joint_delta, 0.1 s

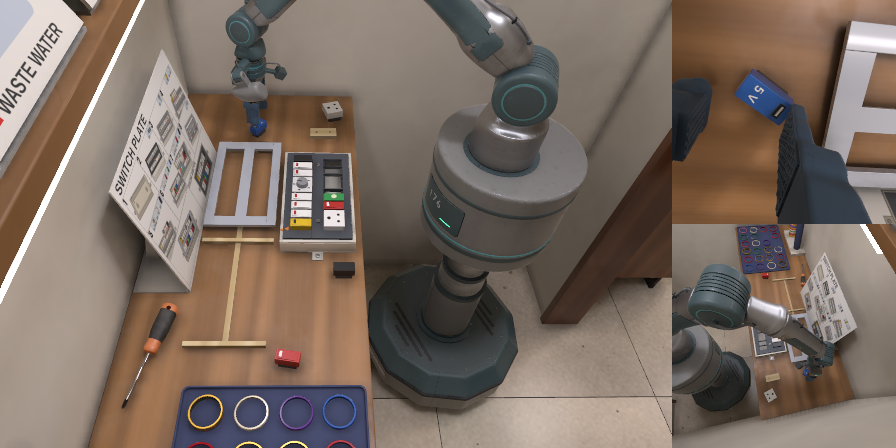R joints 43 46 89 4 43 -11, 493 -409 912, 4 3 -100, 57 82 5, 51. Torso joints 226. Base. Camera 766 616 1731, -30 -57 -76, -91 42 4

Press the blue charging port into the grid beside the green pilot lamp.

R503504491524505635500 B500500500
